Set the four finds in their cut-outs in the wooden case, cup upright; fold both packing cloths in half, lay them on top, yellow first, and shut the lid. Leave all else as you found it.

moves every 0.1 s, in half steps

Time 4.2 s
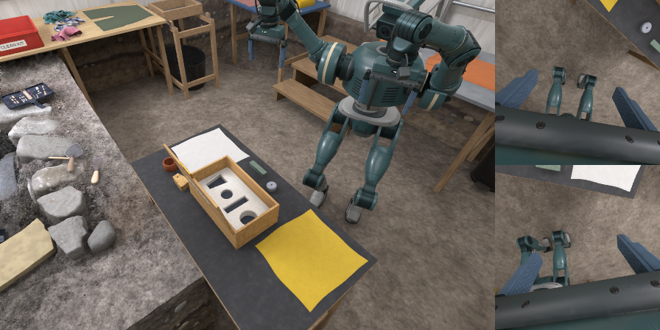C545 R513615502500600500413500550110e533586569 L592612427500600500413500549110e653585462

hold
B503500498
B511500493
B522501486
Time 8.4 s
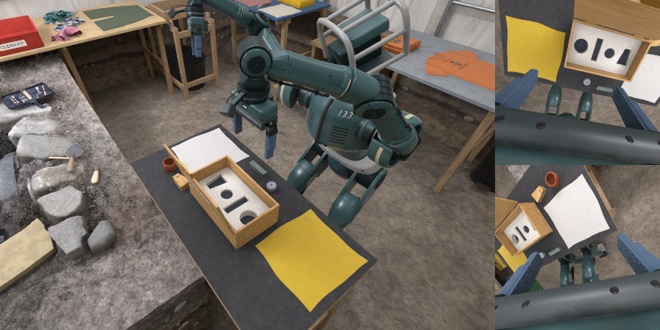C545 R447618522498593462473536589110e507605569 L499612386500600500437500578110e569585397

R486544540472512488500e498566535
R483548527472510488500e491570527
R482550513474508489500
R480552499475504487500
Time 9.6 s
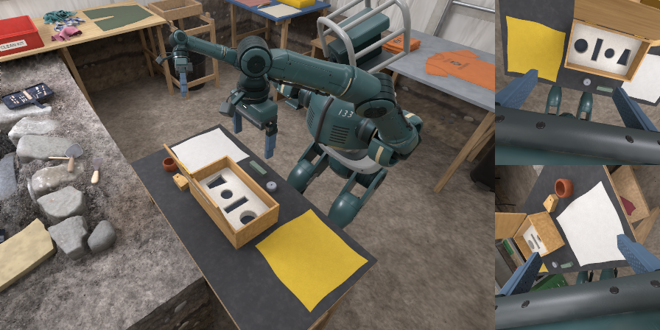C545 R430654510509579440473560575110e490642567 L499612386500600500437500578110e569584397

R469530416516478522500e454500449 Le500504500
R474518416518478523500e459490449 Le500502500
R478508430518482523500e469488452
R480500433518482523500e471480456 Le499500502
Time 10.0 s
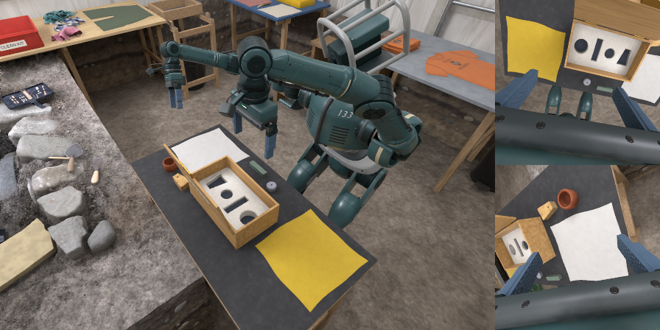C545 R425658492504587452453544576110e481640556 L499612386500600500437500578110e569585397

R482496439517482524500e475476458
R483488446517484524500e481472463
R484484453517486524500e483472464
R485480459515488523500e487470468
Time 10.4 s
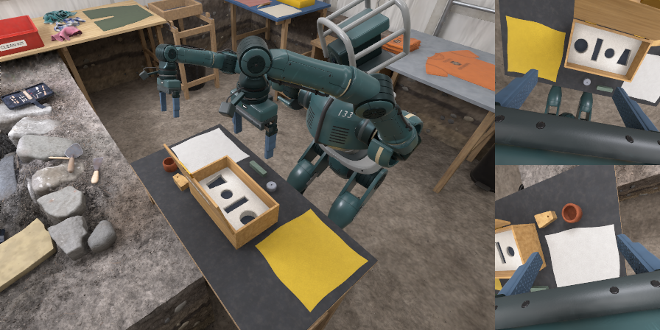C545 R421656481493593463437525574110e476635547 L499612386500600500437500578110e569585397

R486480466514488521500e491472473
R487480473512490520500e495474479
R490482477511492517500e498474483
R493482483511494514500
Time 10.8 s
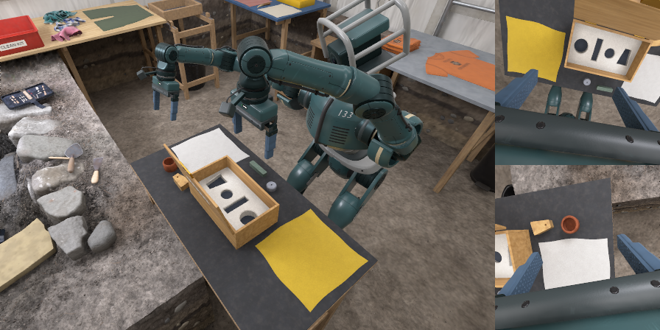C545 R418652474482594472429508570110e474629542 L499612386500600500437500578110e569585397

R493484487508496511500
R495490493504498509500
R497496496502498505500
hold
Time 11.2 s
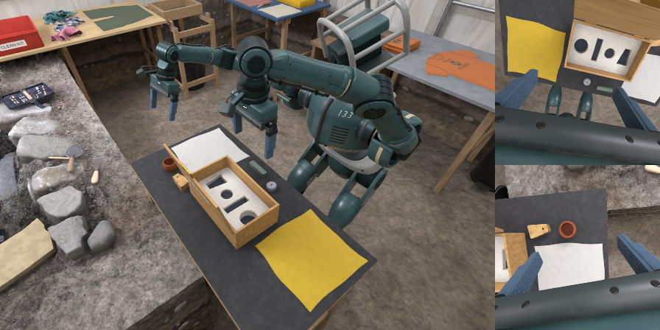C545 R417650472476594475427500569110e474627540 L499612386500600500437500578110e569585397

hold
R506520485500500500480 L504524513500496500500e522490484
R512540468 L512550529500492500460e541480474
R519560451 L519572541500488500460e549482467
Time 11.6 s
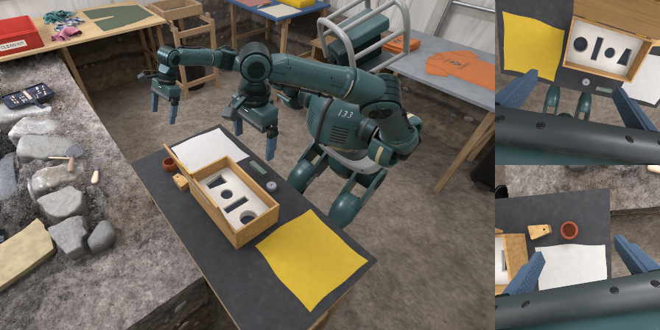C545 R418654469476594475427500569097e473628540 L500618389501600500435501576109e573583394

R522570444 L523586548500484500460e543490466
R524576440 L522592552500484500462e534492477
R524576440e491512475 L522592552502484501500e523492490
R524576440 L522592552502484501500e515492497
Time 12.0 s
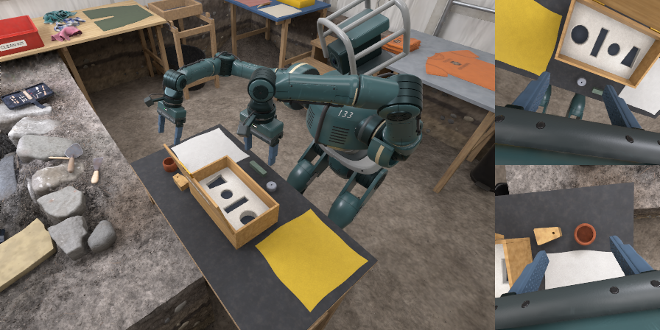C545 R423670457476594475427500569090e471632536 L505637400500600500426500568073e580581389

R524576440500500500500 L522594552500484500500e507494504
R523576442 L523594550500484500500e498496508
R522572444 L522594552500484500500e491500513
R518558453 L522592552502484501500e485500517
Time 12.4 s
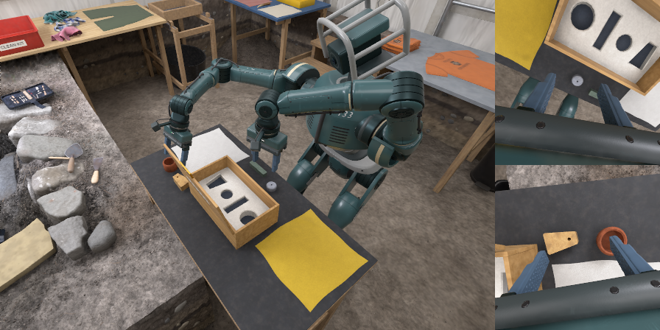C545 R428686444477594475427500569090e469635528 L510657411500600499419500558062e580580391

R512542468 L523592550503484499500e477502522
R507522483 L523592550503482499500
L522594552500482500500
L522592550500484500500
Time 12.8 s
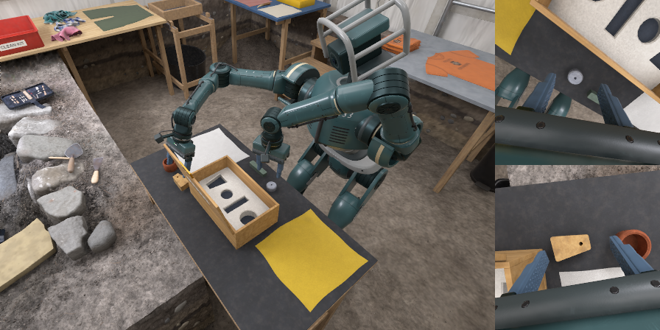C545 R430692440477594475427500569090e468637525 L515677421500600500412500547062e574581397

L520588549500486500500
L517572541502488501500
L514552530502490501500e473518517
L508528515500494500500e485512503
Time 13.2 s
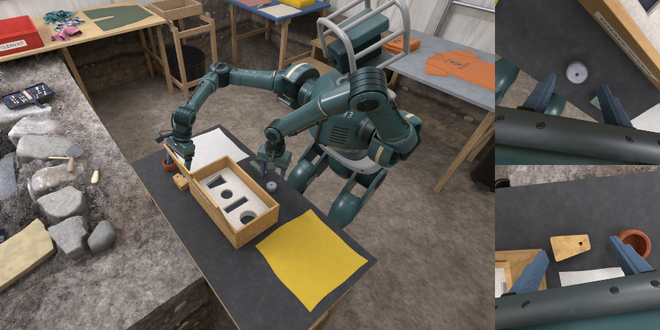C545 R430691440477594475427500569090e468637525 L519693430500600500408500539062e566585403

hold
hold
hold
L497524496500500500494e487518486
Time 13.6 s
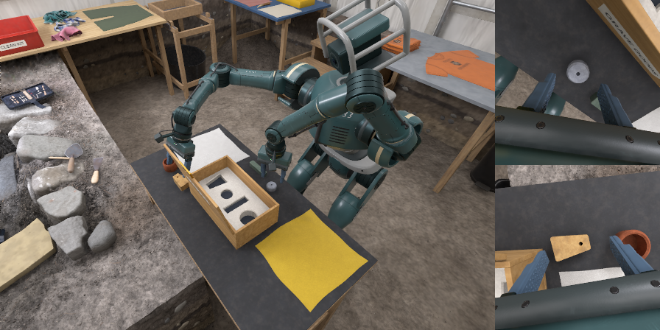C545 R430691440477594475427500569090e468637525 L519694431500600500407500538062e565585403

L496548495e472536476
L497552496e470540475
L498540499e478532482
L498522499e488520489
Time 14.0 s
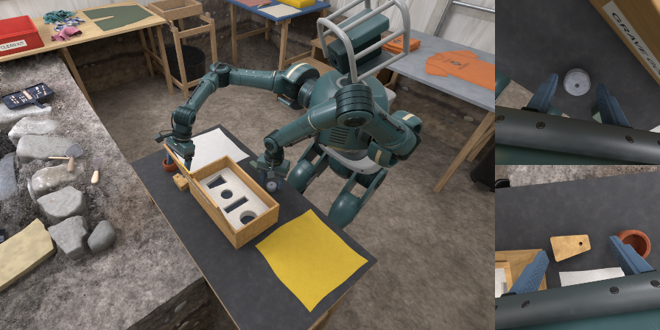C545 R430691440477594475427500569090e468637525 L519703430500600500407500538056e560593399

hold
L500500500
L502500501502500501477
hold
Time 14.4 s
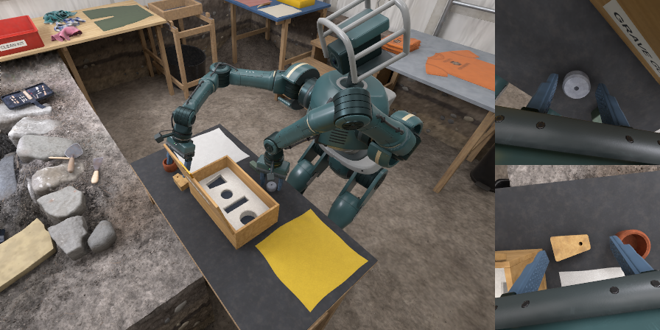C545 R430691440477594475427500569090e468637525 L519704430500600500407500538056e559594398

L500500500500500500500
hold
hold
hold
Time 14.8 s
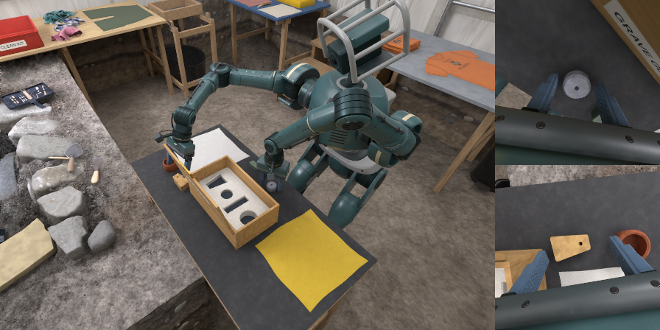C545 R430691440477594475427500569090e468637525 L519704430500600500407500538052e559594398

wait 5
L500500500500500500490
hold
hold
L500496500
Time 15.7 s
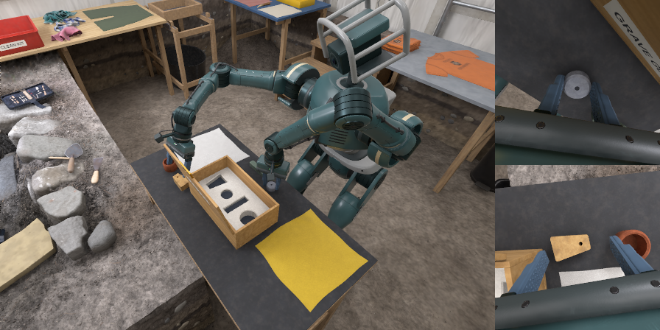C545 R430691440477594475427500569090e468637525 L519704430500600500407500538039e559594398

L500476500
L500454500
L501448498
L500454500
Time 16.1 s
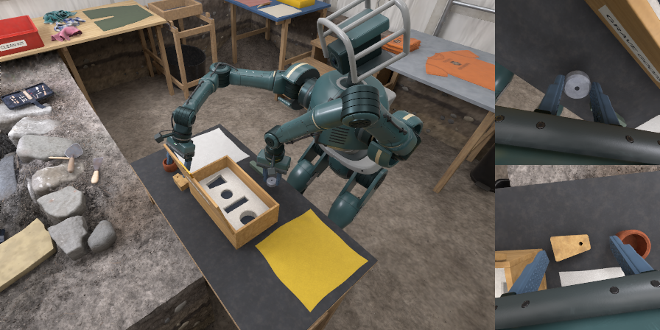C545 R430691440477594475427500569090e468637525 L519697430500600500407500538039e563590396

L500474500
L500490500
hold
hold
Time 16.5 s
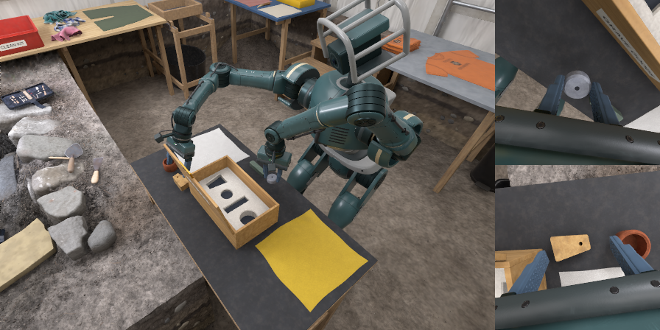C545 R430691440477594475427500569090e468637525 L519693430500600500407500538039e565589395

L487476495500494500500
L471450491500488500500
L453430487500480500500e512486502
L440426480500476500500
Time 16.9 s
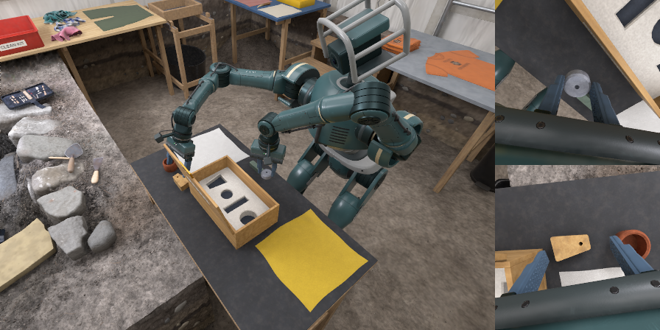C545 R430691440477594475427500569090e468637525 L511682428500600500404500527029e567588395

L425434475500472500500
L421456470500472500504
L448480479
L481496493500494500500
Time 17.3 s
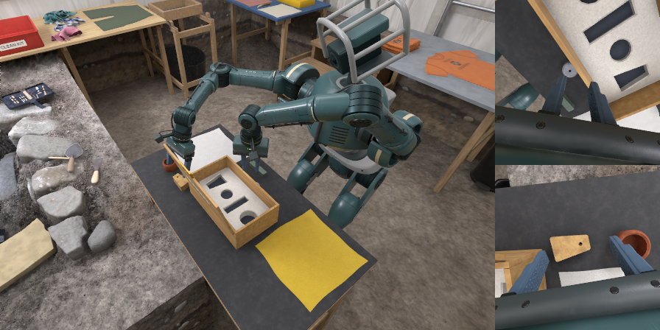C545 R430692440477594475427500569090e468637525 L499674423500600501401500513033e564590396

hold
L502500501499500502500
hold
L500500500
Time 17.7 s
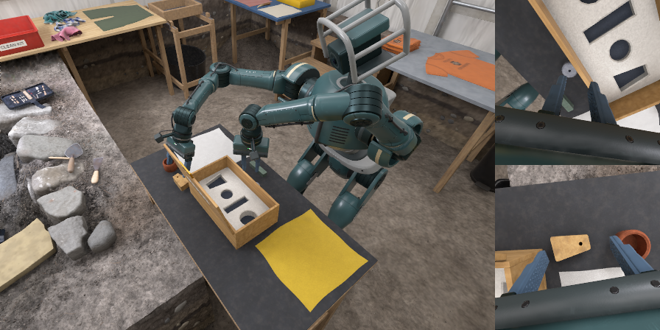C545 R430691440477594475427500569090e468637525 L499674423500600500401500512033e564590396

L500500500500500500529
L502500501497508501500
L504500502493516501500
L508498506487526502500
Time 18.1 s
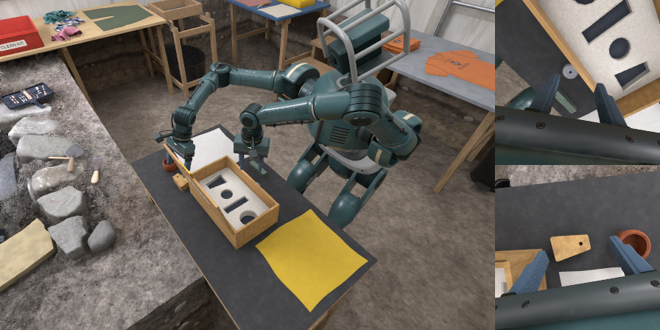C545 R430691440477594475427500569090e468637525 L499674424499600497402500520056e564590396

L511498510485532503500
L515498515487534504500
L516502517486534506500
L517506520486534506500
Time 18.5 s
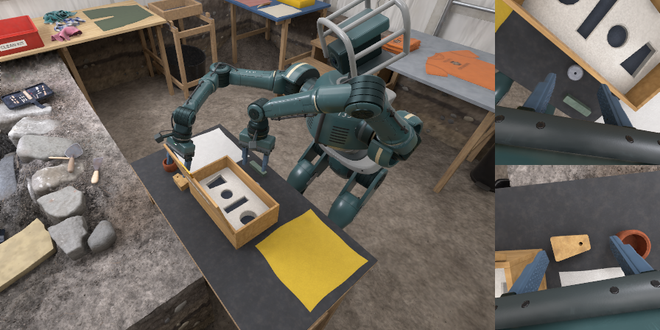C545 R430691440477594475427500569090e468637525 L502674427493599487410500544062e565587400

L518512523486534506500e509482527
L514522521486536509500
L511534517488536510500
L505552512488534510500
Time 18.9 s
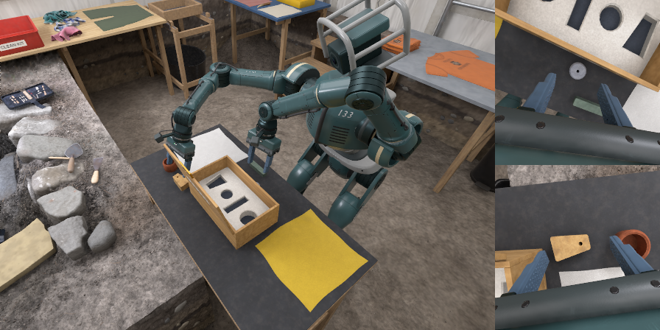C545 R430691440477594475427500569090e468637525 L505680431482597481425500566062e566584405

L497566505488532510500e475520509
L491568500491528509500e468532492
L488560496496520507500e470536484
L493536496498512504500e481524488
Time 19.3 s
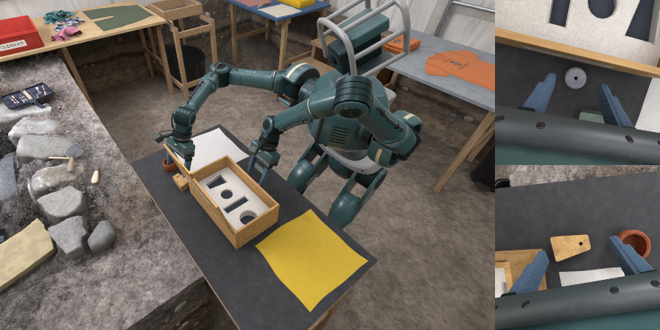C545 R430691440477594475427500569090e468637525 L503693431473594479438500579062e560590405

L499514497
hold
hold
L493522496500498500494e485524485
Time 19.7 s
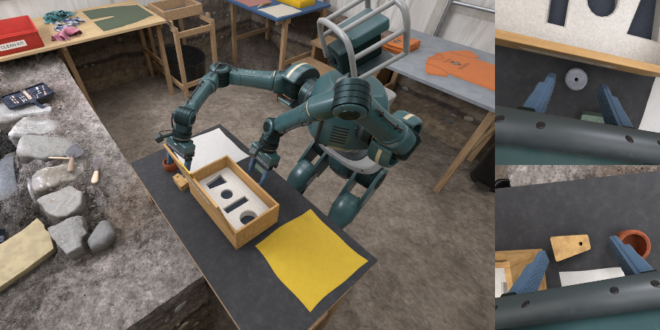C545 R430691440477594475427500569090e468637525 L503694430473594479439500580062e559591404

L487544491e471548469
L489550492e470554466
L496540495e479544476
L500522500e489524486
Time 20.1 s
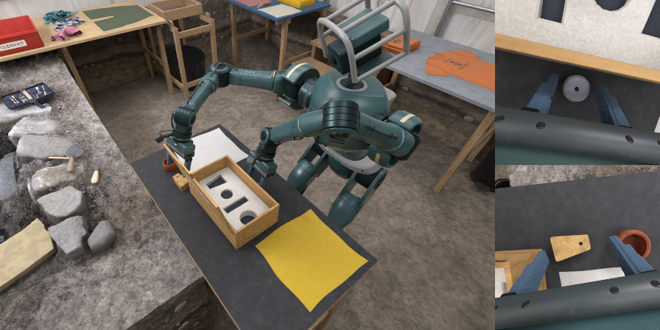C545 R430692440477594475427500569090e468637525 L502704429473594479439500579056e554601398

L500508500
hold
L500500500499500502477
hold
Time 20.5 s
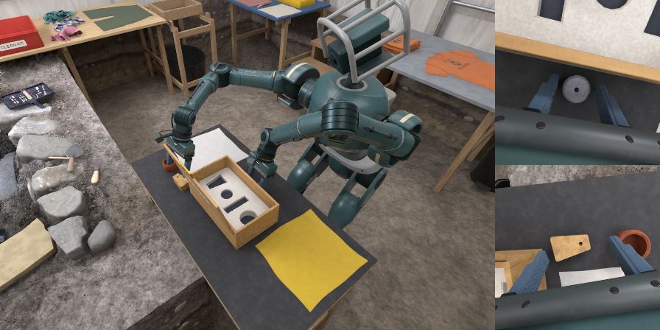C545 R430691440477594475427500569090e468637525 L502704429473594479439500579050e553602398

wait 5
L500500500500500500490
hold
hold
L500496500
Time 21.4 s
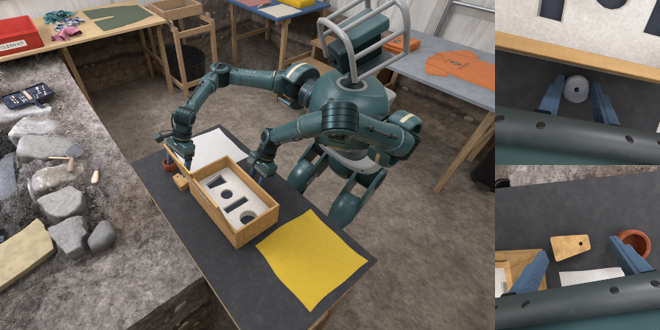C545 R430691440477594475427500569090e468637525 L502704429473594479439500579038e553602398

L504476502
L507456504
L508450506
L506456505
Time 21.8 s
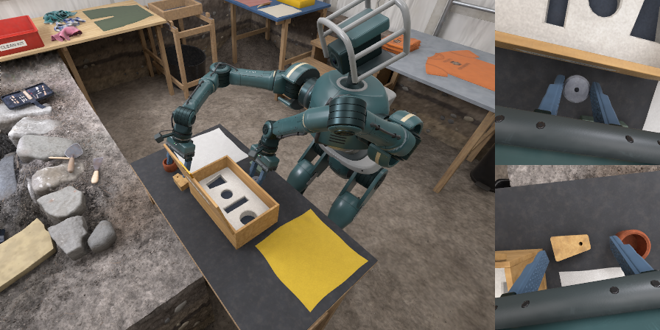C545 R430691440477594475427500569090e468637525 L503696430473594479439500579038e557598397

L504474502
hold
hold
hold
L502474505
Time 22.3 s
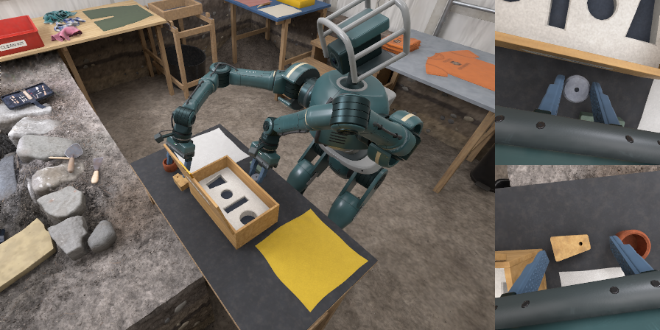C545 R430691440477594475427500569090e468637525 L503693430473594479439500579038e558596396

L502448510
L491424504
L478416495501500498500
L456432477
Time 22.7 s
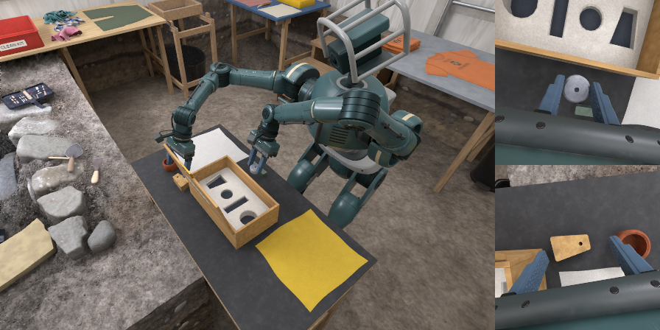C545 R430691440477594475427500569090e468637525 L501679431473594479439500579038e563592394

L436458458e497512489
L426494448e482528491
L425522445500500500500e471542491
L430546448e463552492
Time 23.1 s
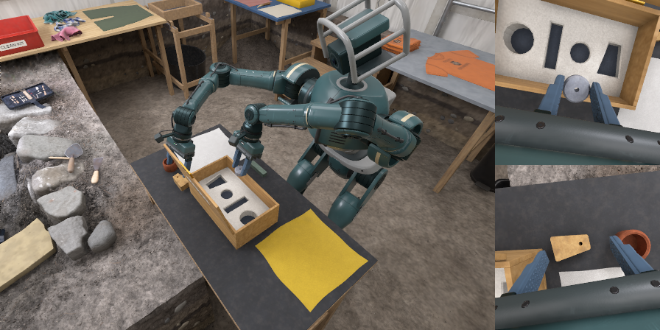C545 R430691440477594475427500569090e468637525 L487676421474594480439500579038e559598392

L438556454502500501500e464554495
L454554467
L469542477
L485522490
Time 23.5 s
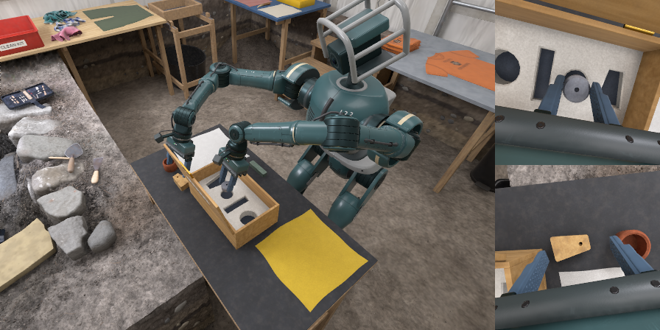C545 R430691440477594475427500569090e468637525 L476687413474595481439500579038e553608391

L495506497
hold
hold
L501514503498500499500
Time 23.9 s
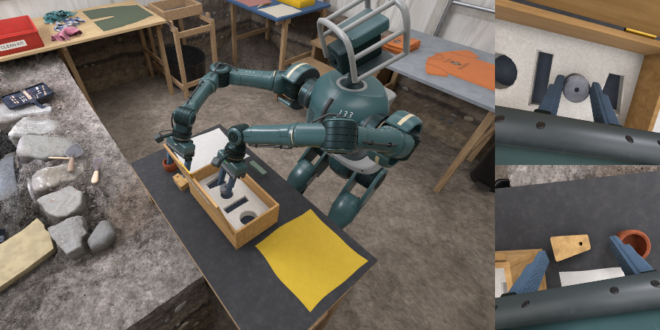C545 R430691440477594475427500569090e468637525 L476688413474594480439500579038e553608391

L503528504
L504530502497500501500
L503524499
L500520500
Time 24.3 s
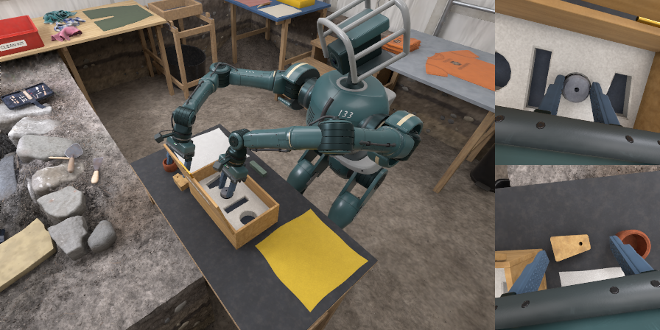C545 R430691440477594475427500569090e468637525 L476694413474594479439501579038e551610391

L500518500
L500512500
hold
hold
hold
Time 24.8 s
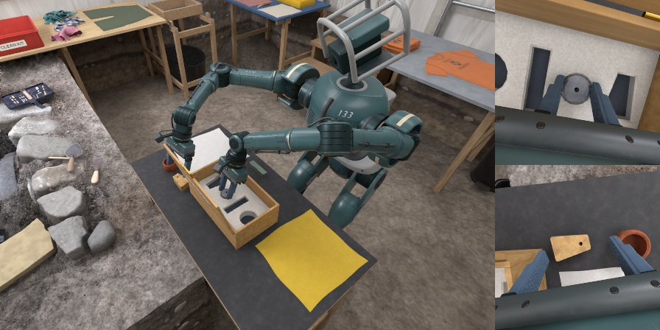C545 R430691440477594475427500569090e468637525 L476696413473594479439501579038e551612391

R502516492500500500494 L500502500501500498512
R501532485
R502540483500498500500 L500500500
R502538488 L500494500500498500500
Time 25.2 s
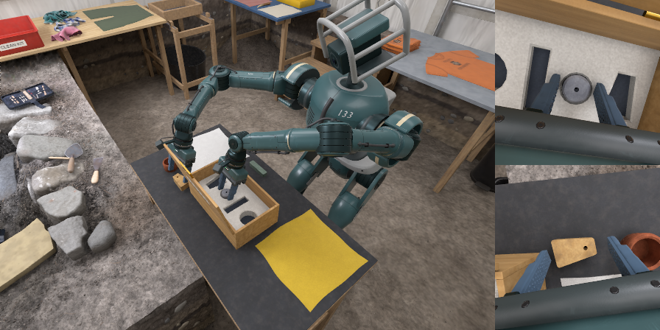C545 R431698437477594475427500568084e468639522 L476696413474594479439501579050e551612391

R501532494 L504472505500490500500
R499526497500500500477 L510448512502480496494
R501514498 L518444523505472496500
R500506500 L522452527507466495500
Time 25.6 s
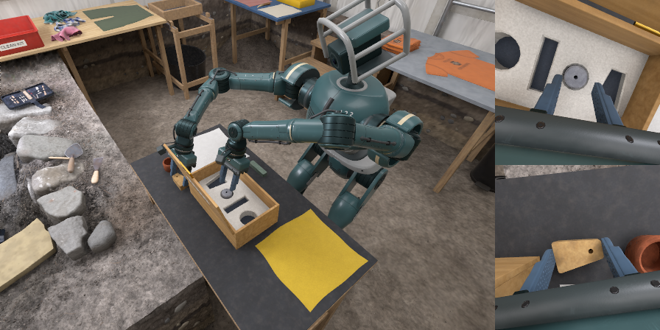C545 R431702436477594474427500568068e467642521 L479686417480595477427500568044e552608394

L525462531507462495500
L525466533507462495500
L526470536507462495500
R499504502500500500490 L527474534507462495500e503478524
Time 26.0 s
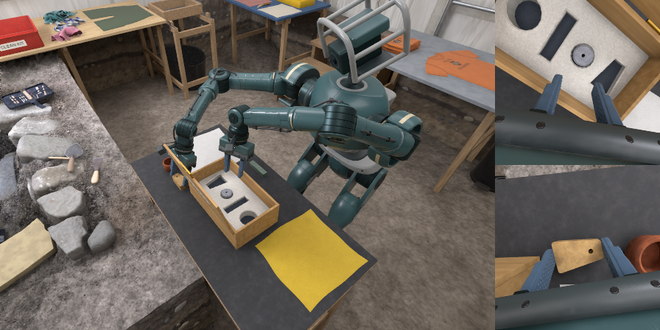C545 R431702436477594474427500568067e467642521 L485679424489597478410500545044e552603398

L527478534507462495500
L528484537508462497500
L529490540508462497500
R499500502 L530496538508462497500
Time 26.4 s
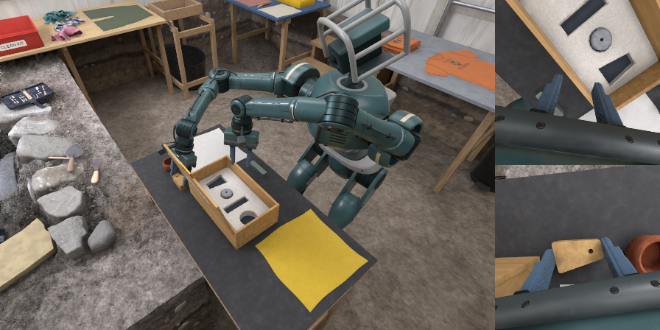C545 R431702436477594474427500568067e468642521 L490676431496598481402500521044e553600402

R499480506 L528504537508462497500
R501458512 L527510539509462500500
R501446512 L529516540509462500500
R499452511 L530522538509462500500
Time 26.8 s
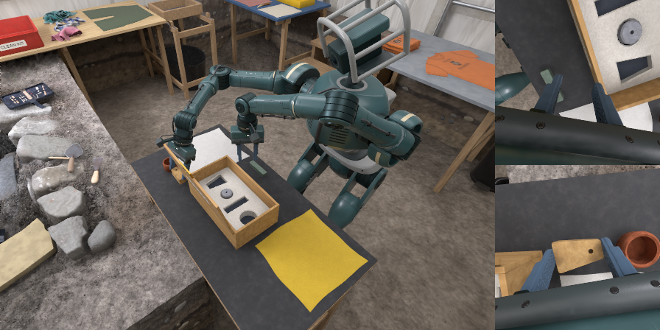C545 R430694439477594475427500568067e468639524 L497678440502599488401500489044e553598404

R499472506 L526528536508464502500e502492513
L526530536510462503500e502492513
L526534536510462503500e499500506
L525540533508462502500e491514495
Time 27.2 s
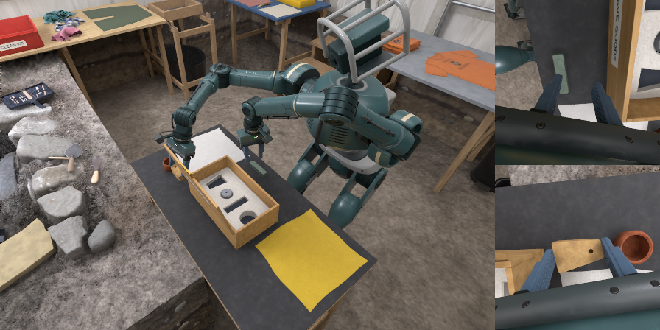C545 R430692439477594475427500568067e468638524 L503685448502600494408500462044e554597406

L524544535507462504500e489514499
L523544534507464504500e491514500
L517536527507470504500e490516497
L513526518505478503500e493512496
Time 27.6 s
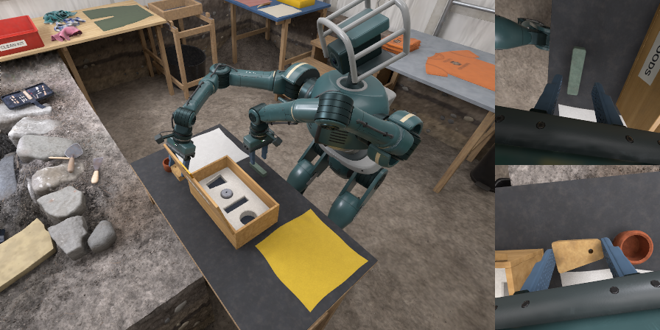C545 R430692439477594475427500568067e468638524 L507693454501600500419500441044e551601406

L507512508502488501500
L503504504500496500500
hold
hold
